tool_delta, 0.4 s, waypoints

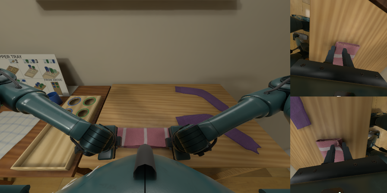R 121 463 176, -2 96 29, 6 29 -95, 24. L -137 462 177, -3 95 30, -5 -30 95, 24. Base. Head 0 43. Camera 596, 0 68 73, 100 0 0

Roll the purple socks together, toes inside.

R501498487490500500500 L502500485510499500500 B500500500 E501495
